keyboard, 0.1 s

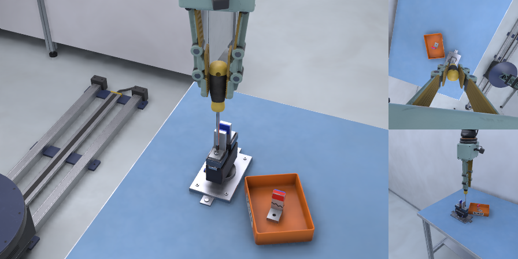R 36 611 839, 1 100 0, -99 1 15, 31. Camera 881, -1 65 76, 100 1 0

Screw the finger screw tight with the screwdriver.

> a1 f4 e1 x31
